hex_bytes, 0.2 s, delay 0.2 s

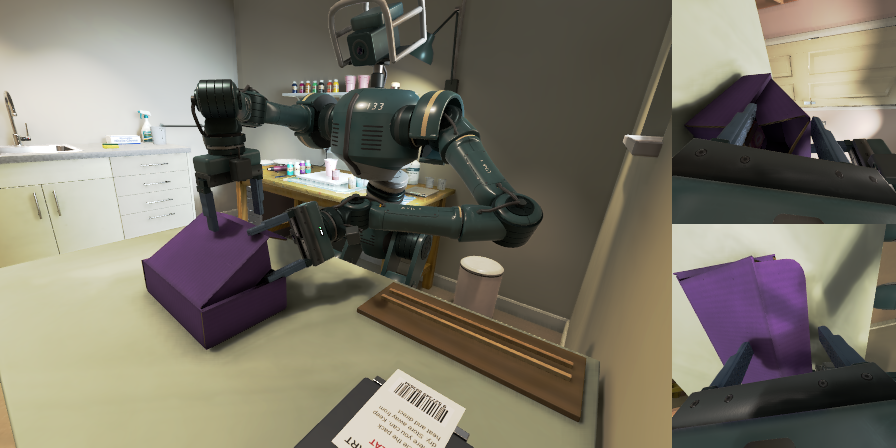R -183 190 579, 6 100 7, 62 -9 78, 92. L -114 228 494, -78 19 -60, -35 -92 16, 74. Base. Camera 342, 1 32 95, 100 -4 0

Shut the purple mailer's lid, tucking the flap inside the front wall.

8008008008008008002A0800800800800800800535800800800
